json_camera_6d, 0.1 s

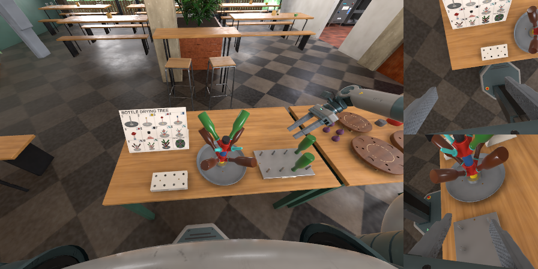R 480 -12 706, -64 60 49, 20 -49 85, 72. L -385 -161 258, 0 64 77, 100 -6 4, 128. Base. Camera 819, 0 -64 -77
{"right": {"position": [0.480, -0.012, 0.706], "rotation": [-0.746, -0.638, -0.190, 0.199, -0.487, 0.851], "gripper": 0.072}, "left": {"position": [-0.385, -0.161, 0.258], "rotation": [-0.072, -0.766, 0.638, 0.997, -0.056, 0.045], "gripper": 0.128}, "base": [0.000, 0.000, 0.000]}

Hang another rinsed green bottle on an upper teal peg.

{"right": {"position": [0.538, 0.038, 0.704], "rotation": [-0.790, -0.519, -0.326, 0.088, -0.622, 0.778], "gripper": 0.072}, "left": {"position": [-0.385, -0.161, 0.258], "rotation": [-0.072, -0.766, 0.638, 0.997, -0.056, 0.045], "gripper": 0.128}, "base": [0.000, 0.000, 0.000]}
